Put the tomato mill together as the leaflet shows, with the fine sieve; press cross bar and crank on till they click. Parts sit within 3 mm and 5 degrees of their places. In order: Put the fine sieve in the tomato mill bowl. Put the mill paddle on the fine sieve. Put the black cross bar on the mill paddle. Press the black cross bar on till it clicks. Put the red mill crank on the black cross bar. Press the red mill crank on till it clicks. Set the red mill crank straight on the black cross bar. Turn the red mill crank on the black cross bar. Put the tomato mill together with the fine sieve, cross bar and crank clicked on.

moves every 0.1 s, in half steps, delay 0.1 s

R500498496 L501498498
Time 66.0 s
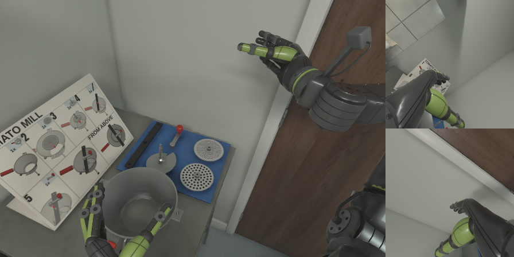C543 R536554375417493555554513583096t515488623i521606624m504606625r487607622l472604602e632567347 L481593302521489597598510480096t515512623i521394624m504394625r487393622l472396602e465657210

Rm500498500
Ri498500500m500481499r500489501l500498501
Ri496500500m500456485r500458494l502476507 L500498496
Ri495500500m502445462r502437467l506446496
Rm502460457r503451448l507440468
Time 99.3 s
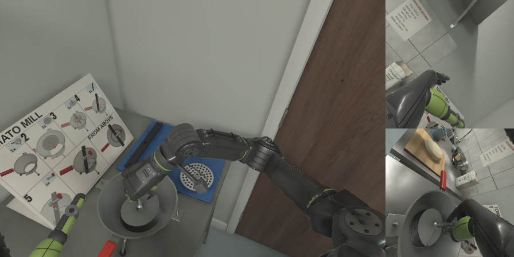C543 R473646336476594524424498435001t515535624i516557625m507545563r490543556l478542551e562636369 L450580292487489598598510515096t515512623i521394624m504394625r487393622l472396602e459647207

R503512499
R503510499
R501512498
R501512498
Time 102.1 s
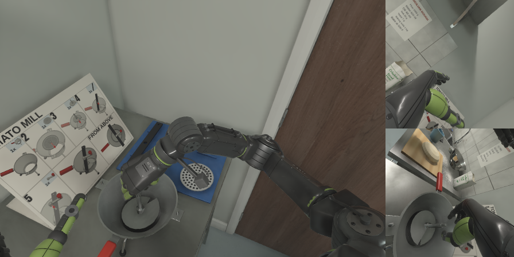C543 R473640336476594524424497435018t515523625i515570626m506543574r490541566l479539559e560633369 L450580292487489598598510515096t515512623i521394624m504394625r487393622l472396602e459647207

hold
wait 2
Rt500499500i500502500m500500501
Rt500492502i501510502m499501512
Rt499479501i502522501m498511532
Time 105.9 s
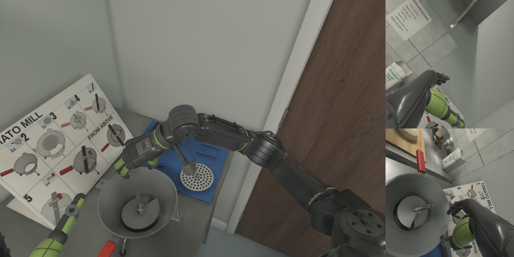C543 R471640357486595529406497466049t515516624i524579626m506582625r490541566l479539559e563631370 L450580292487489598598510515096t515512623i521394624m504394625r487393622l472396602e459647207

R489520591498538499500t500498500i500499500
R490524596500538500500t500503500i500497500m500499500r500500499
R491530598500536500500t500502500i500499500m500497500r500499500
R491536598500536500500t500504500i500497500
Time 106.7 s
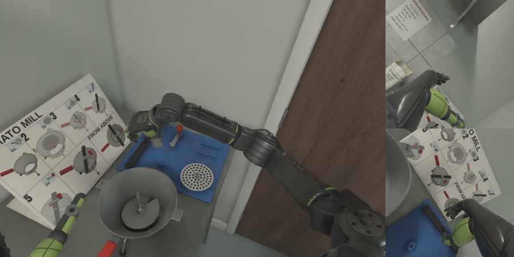C543 R466654399504596528402498520043t515517624i524575626m507576625r490540566l479539559e558630369 L451580292487489598598510515096t515512623i521394624m504394625r487393622l472396602e459647207

R494532560502522501500
R498528536502512501500
R498516514502506501500
hold
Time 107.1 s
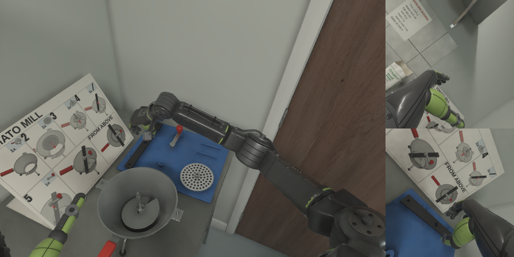C543 R465661412508596527406498534043t515517624i524576626m507575625r490540566l479539559e554631367 L450580292487489598598510515096t515512623i521394624m504394625r487393622l472396602e459647207

hold
hold
hold
hold
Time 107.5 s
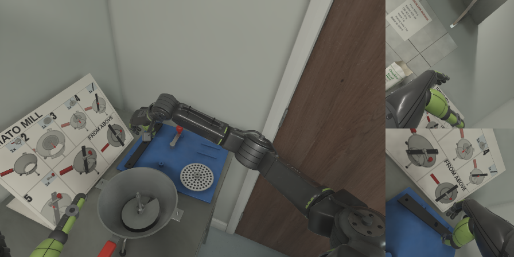C543 R465661412508596528406498534043t515517624i524576626m507575625r490540566l479539559e554631367 L451580292487489598598510515096t515512623i521394624m504394625r487393622l472396602e459647207

R498518499500498500500
R497540501
R496550500
R497548501
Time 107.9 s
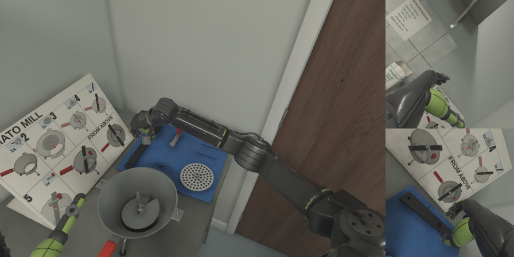C543 R464667412508596528406498534043t515517624i524576626m507575625r490540566l479539559e554632366 L451580292487489598598510515096t515512623i521394624m504394625r487393622l472396602e459647207

R500538500
R501528498
R502512496
R502504496501500498500
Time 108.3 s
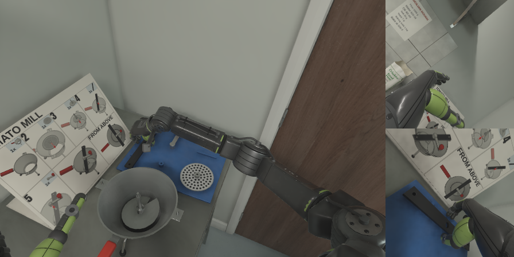C543 R463675413508596528406498534043t515517624i524576626m507575625r490540566l479539559e553636365 L451580292487489598598510515096t515512623i521394624m504394625r487393622l472396602e459647207

hold
Rt500505500i500495500m500495500
hold
Rt500505500i500494500m500495500
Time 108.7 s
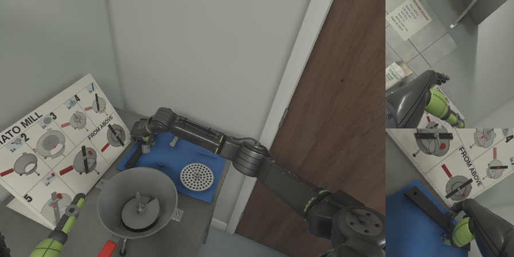C543 R463676412509596528406499534036t515521624i524572626m507572625r490540566l479539559e553636364 L450580292487489598598510515096t515512623i521394624m504394625r487393622l472396602e459647207

Rt500504500i500494500m500495500
Rt500504500i500494500m500495500
Rt500504500i500494500m500495500
Rt500504500i500494500m500495500
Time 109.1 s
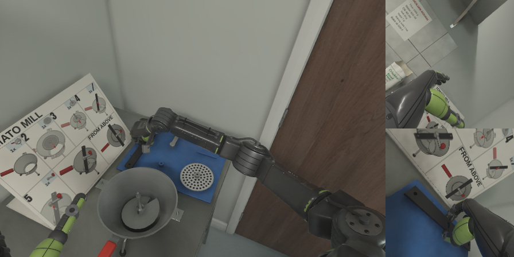C543 R463676412509596528406499534026t515525625i524566626m507566626r490540566l479539559e553636364 L451580292487489598598510515096t515512623i521394624m504394625r487393622l472396602e459647207

Rt500501500i500498500m500499500
Rt501511497i499494498m499496498r500500499l500500499
Rt502522493i498490496m499491496r500500497l500500498
R503496499t503530489i498486494m499487494l500500497
R503488499t503528490i498486495r500500497
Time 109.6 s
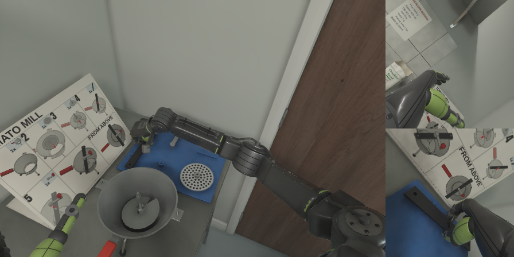C543 R464676413509596528406499534022t515527624i523564625m506564625r490540564l479539557e553636364 L451580292487489598598510515096t515512623i521394624m504394625r487393622l472396602e459647207

R502476496i498484495m499486494r500500497l501500498
R502464496l501501498
R501458498r500500497l500501498
R501458498
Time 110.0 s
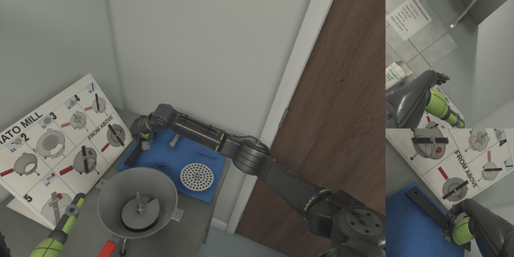C543 R464670413509596528406499534022t515527624i524564626m506564625r491540561l479540555e553634365 L451580292487489598598510515096t515512623i521394624m504394625r487393622l472396602e459647207

R502462496m500487495r499500497l500500498
R502476496
Rr500501498l500501498
hold
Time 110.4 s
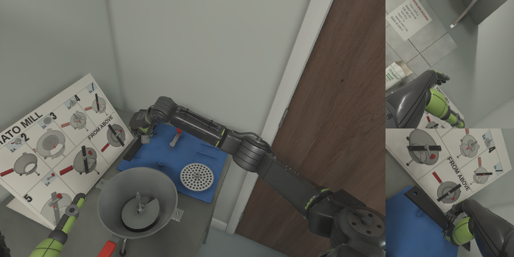C543 R464665413509596528406499534022t515527624i524564626m506564625r490541557l479541552e552632366 L451580292487489598598510515096t515512623i521394624m504394625r487393622l472396602e459647207

hold
R503482488500492500500t502528490r499501499l500501499
R505464478500484500500e511486509
R506444470500476500500
R508432462500470500500r500502499
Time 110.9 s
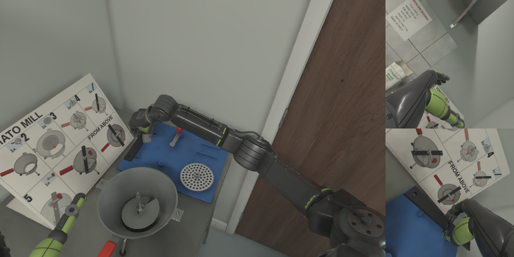C543 R464661410507596529403499526022t515527624i524564626m506564625r490542556l478542551e555630367 L450580292487489598598510514096t515512623i521394624m504394625r487393622l472396602e459647207

R508426456499466502500
R507426453500464500500
R509430449500464500500
R508434445500464500500
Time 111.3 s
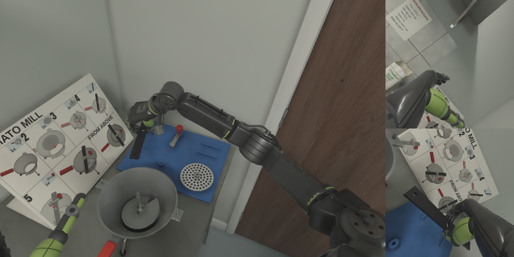C543 R465645401499595530400498501022t514527624i524564626m506564625r490543556l478542551e558626369 L451580292487489598598510514096t515512623i521394624m504394625r487393622l472396602e459647207

R510444441498464499500
R510452437498464499500
R509464432498464499500
R511470429500464500500
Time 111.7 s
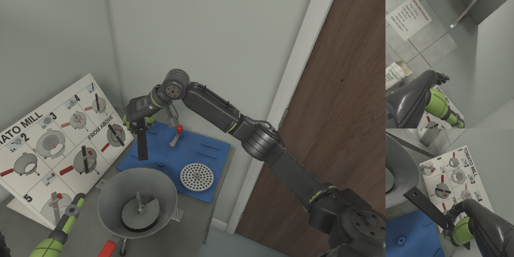C543 R467635388491595529403499474022t514527624i524564626m506564625r490543556l478542551e558623370 L451580292487489598598510515096t515512623i521394624m504394625r487393622l472396602e459647207

R512478425500464500500
R511486422498464499500
R511494418498464499500e498504499
R512496416500464500500
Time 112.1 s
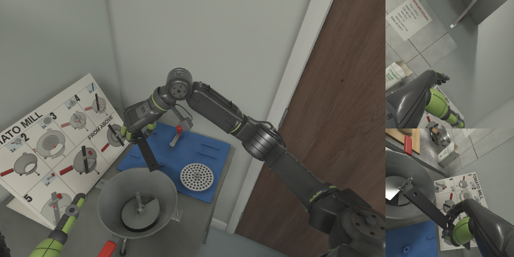C543 R469631372484595525414499449022t514527624i524564626m506564625r490543556l478542551e559624370 L451580292487489598598510515096t515512623i521394624m504394625r487393622l472396602e459647207

R512496416500464500500
R512498416498464499500
R511500418498464499500
R510500421500464500500
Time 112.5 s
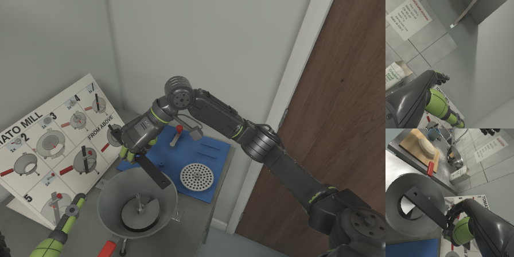C543 R471631354478595520431499428022t514527624i524564626m506564625r490543556l478542551e557627369 L451580292487489598598510515096t515512623i521394624m504394625r487393622l472396602e458647207

R511502424500464500500
R511504433500464500500
R508512451498466499500
R506518470499468497500
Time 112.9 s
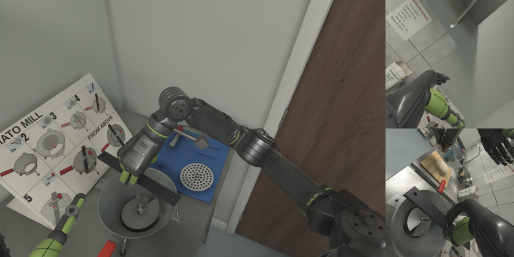C543 R473632340473595515450499414022t514527624i524564626m506564625r490543556l478542551e554628367 L450580292487489598598510515096t515512623i521394624m504394625r487393622l472396602e459647207

R504524486501476498500t504527491m499486494
R502526494500486500500
R503516499
R503504499500498500500
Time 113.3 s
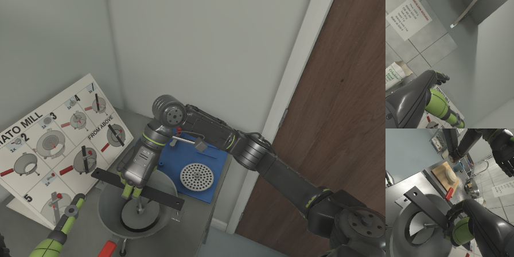C543 R473638336472595510466500406022t515527624i524564626m506564625r490543556l478542551e553632366 L450580292487489598598510515096t515512623i521394624m504394625r487393622l472396602e459647207

hold
hold
R502506501
R502514501
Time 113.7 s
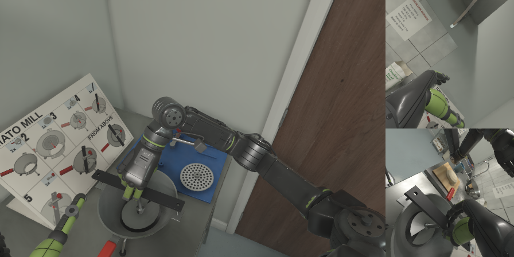C543 R473638336472595510467500406022t515527624i524564626m506564625r490543556l478542551e553632366 L450580292487489598598510515096t515512623i521394624m504394625r487393622l472396602e459647207

R503520499
R503522499
R503520499
R501518498
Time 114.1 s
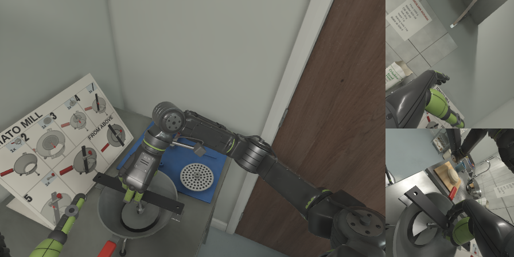C543 R473643336472595510467500406022t515527624i524564626m506564625r490543556l478542551e554635366 L450580292487489598598510515096t515512623i521394624m504394625r487393622l472396602e459647207

R501516498
R503514499
R503518499
R501522498499500497500
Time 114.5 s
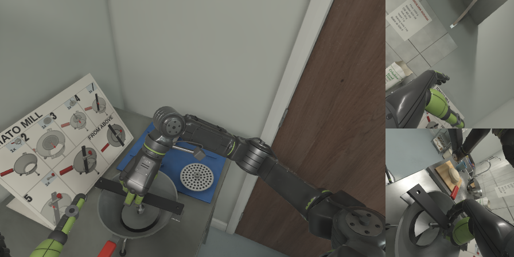C543 R473645336471595510467499406022t515527624i524564625m506564625r490543556l478542551e555636366 L451580292487489598598510515096t515512623i521394624m504394625r487393622l472396602e459647207

hold
Rt503528490i498489496m500488495
R502512501
hold
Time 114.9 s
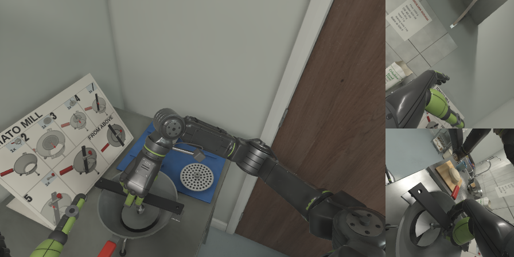C543 R473647336471595509467499406020t515526624i523559624m506563624r490543556l478542551e555637366 L451580292487489598598510515096t515512623i521394624m504394625r487393622l472396602e459647207

hold
R501502498
R501492498
R501482498
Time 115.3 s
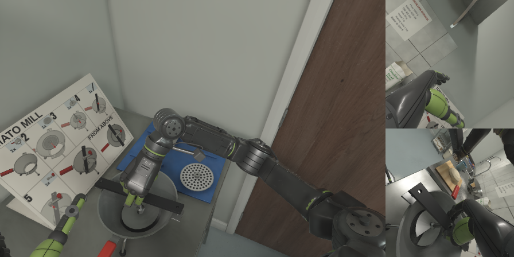C543 R473646336472596509467499406020t515527624i523560625m506563624r490543556l478542551e555636366 L450580292487489598598510515096t515512623i521394624m504394625r487393622l472396602e459647207

R503474499
R503470499
R503472499
R503472497
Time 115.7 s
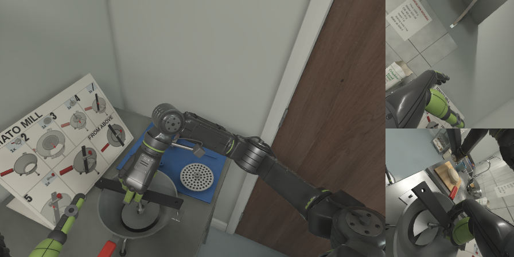C543 R473642336472596509467499406020t515527624i523560625m506564624r490543556l478542551e553633366 L450580292487489598598510515096t515512623i521394624m504394625r487393622l472396602e459647207

R504474495
R505480498
hold
hold
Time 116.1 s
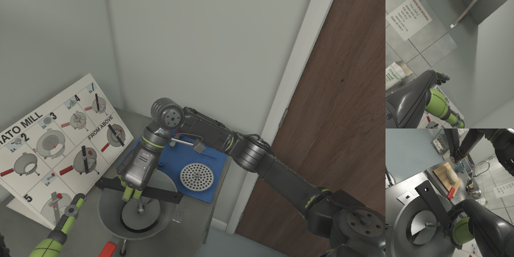C543 R473639336473596509467500406020t515527624i523561625m506564625r490543556l478542551e552632366 L450580292487489598598510515096t515512623i521394624m504394625r487393622l472396602e458647207

R502490496
R502492496501500503500t501527490
R504492495504500506500
R507492494509502510500
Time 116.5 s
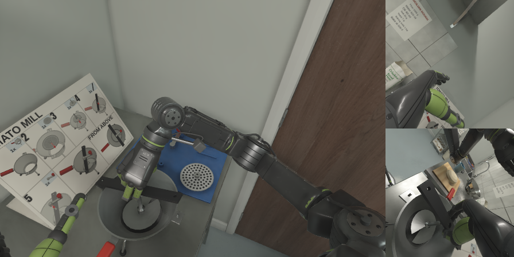C543 R473639336472596510467500406020t516528624i523561625m506564625r490543556l478542551e552632366 L450580292487489598598510515096t515512623i521394624m504394625r487393622l472396602e458647207

R508492492514502517500
R508494492517502522500e526504511
R508494491518502523500
R506494492517502520500
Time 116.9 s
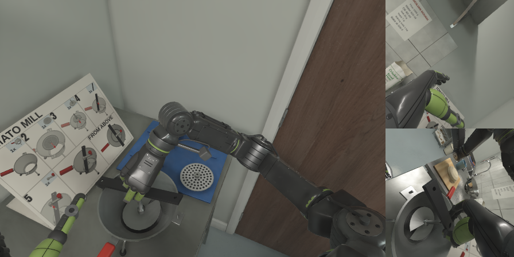C543 R473638335460589520465505406019t516528624i523560624m506565625r490543556l478542551e558633368 L450580292487489598598510515096t515512623i521394624m504394625r487393622l472396602e459647207

R505494493513502516500t500526490i499491497m500485493
R504496495509502510500
hold
hold
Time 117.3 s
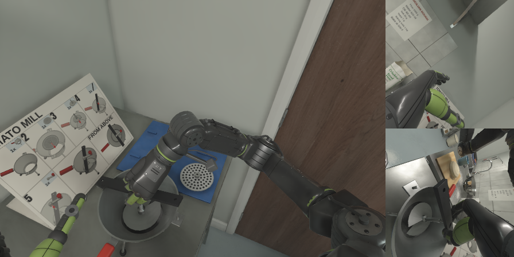C543 R474638335452583528463510408018t516529624i523558624m507565625r490543556l478542551e560634369 L450580292487489598598510515096t515512623i521394624m504394625r487393622l472396602e459647207

R503494497t499526491i499494498m498484493
hold
hold
R503498499
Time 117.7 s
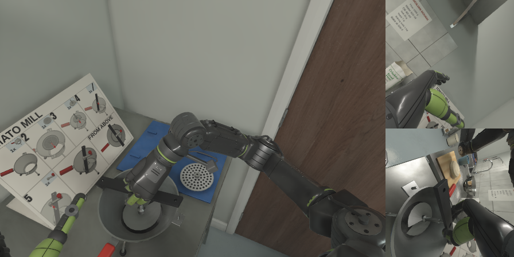C543 R474638335452583528463510408018t516529624i523558624m507566625r490543556l478542551e560635369 L450580292487489598598510515096t515512623i521394624m504394625r487393622l472396602e459647207

R502500501
R501502503
R502502501
R502504501502500501500
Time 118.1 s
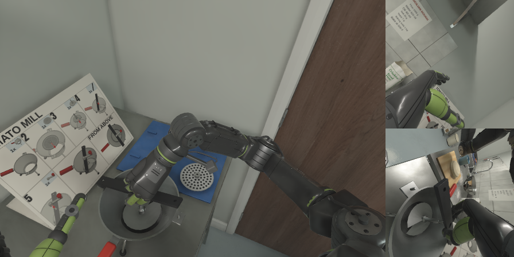C543 R473640335452583528463510408017t517529624i523558624m506565625r490543556l478542551e561635369 L450580292487489598598510515096t515512623i521394624m504394625r487393622l472396602e459647207

R502504501
R502506501
R502506501
hold
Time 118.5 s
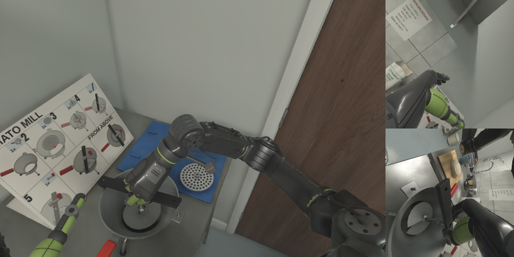C543 R473641336451583529463510408017t516529624i523557624m506566625r490543556l478542551e562636369 L450580292487489598598510515096t515512623i521394624m504394625r487393622l472396602e459647207

R502500501t497525490i499496498m499483492
R502500501
hold
hold
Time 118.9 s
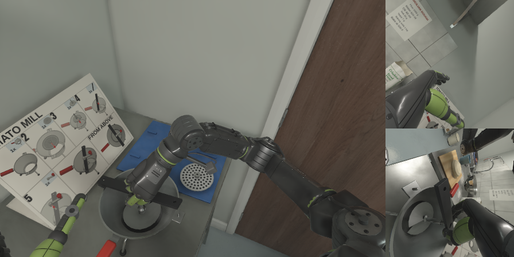C543 R474641336451583529463510408017t515530624i523558623m506566625r490543556l478542551e562636369 L451580292487489598598510515096t515512623i521394624m504394625r487393622l472396602e459647207

R501500498
R502504501
R502506501
R502506501
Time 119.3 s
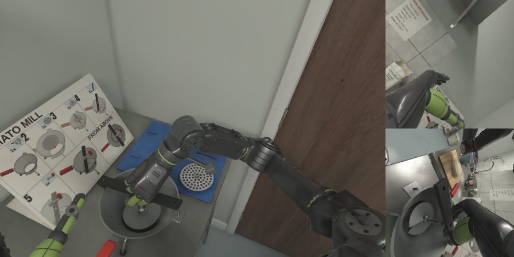C543 R474642336451583529463510408017t515530624i523558623m506566625r490543556l478542551e562636369 L451580292487489598598510515096t515512623i521394624m504394625r487393622l472396602e459647207

R502504501
R502506501
R502506501
R502506501i500496500m500481492
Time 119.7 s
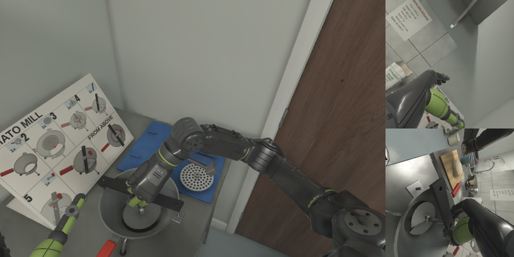C543 R474643336451583529463510408017t515530624i523558623m506566625r490543556l478542551e563637369 L451580292487489598598510515096t515512623i521394624m504394625r487393622l472396602e459647207

hold
hold
hold
Rt499519494m499486495
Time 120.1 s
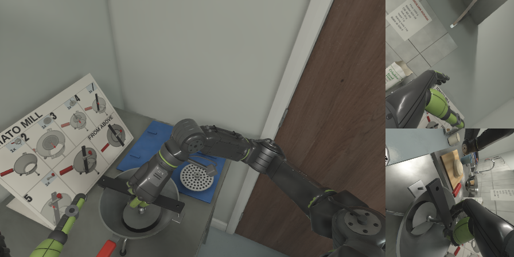C543 R474644337451582529463510408018t514529624i524559625m507566625r490543556l478542551e564638369 L451580292487489598598510515096t515512623i521394624m504394625r487393622l472396602e459647207

Rt499507498i500499499m500495498
Rt500499500i500501500m500501500
Rt500497500i500503500m500503500
Rt500495500i500505500m500505500
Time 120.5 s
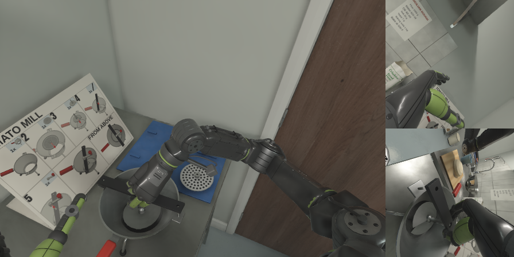C543 R474644337451583529463510408022t515527624i524561625m506568625r490543556l478542551e564638369 L450580292487489598598510515096t515512623i521394624m504394625r487393622l472396602e459647207

R501498498t500489500i501516500m500511500r500498504l501498503
Ri500517500m500508500r500499503l500499503
Rt500495500i499513500m500503500r500498506l501498505
Ri499502500l500499503
